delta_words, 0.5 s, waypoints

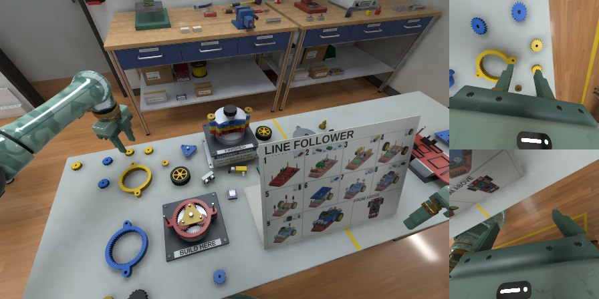R 496 452 154, 0 99 -11, 100 0 1, 110. L -328 476 425, 1 100 -1, 23 0 97, 43. Base. Head 0 50. Camera 567, 0 77 64, 100 0 0

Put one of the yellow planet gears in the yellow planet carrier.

R right 0 L left 32 down 41 away 31 tipaway 1 tipleft 1 B500500500 E499501
